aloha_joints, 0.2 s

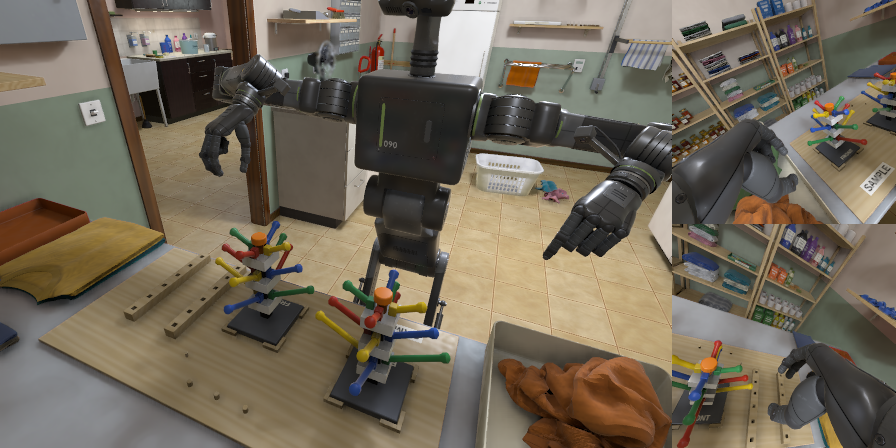R joints 113 87 -92 142 65 -84 80, 360 -321 342, 19 10 -98, 91 -38 14, 45, tips 15 16 125, 24 77 125, 6 77 125, -10 40 66, -21 39 60. L joints 114 103 -105 127 102 -46 10, 359 324 314, 15 -39 -91, -93 26 -26, 18, tips 15 -24 124, 16 -70 125, 6 -44 74, -10 -40 66, -22 -39 60. Torso joints 373. Base. Camera 959 189 644, -80 -34 -50, -40 92 2
[1.995, 1.803, -1.836, 2.219, 1.783, -0.797, 0.168, 0.19, 0.015, -0.024, 0.124, 0.016, -0.070, 0.125, 0.006, -0.044, 0.074, -0.010, -0.040, 0.066, -0.022, -0.039, 0.060, 1.973, 1.514, -1.607, 2.470, 1.138, -1.458, 1.395, 0.47, 0.015, 0.016, 0.125, 0.024, 0.077, 0.125, 0.006, 0.077, 0.125, -0.010, 0.040, 0.066, -0.021, 0.039, 0.060, 0.373, 0.000, 0.000, 0.000]

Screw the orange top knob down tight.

[1.995, 1.801, -1.836, 2.218, 1.781, -0.797, 0.169, 0.18, 0.015, -0.024, 0.124, 0.015, -0.070, 0.125, 0.006, -0.044, 0.074, -0.010, -0.041, 0.066, -0.021, -0.039, 0.059, 1.976, 1.549, -1.599, 2.469, 1.154, -1.439, 1.360, 0.48, 0.015, 0.016, 0.125, 0.024, 0.077, 0.125, 0.005, 0.077, 0.125, -0.010, 0.040, 0.066, -0.021, 0.039, 0.059, 0.373, 0.000, 0.000, 0.000]
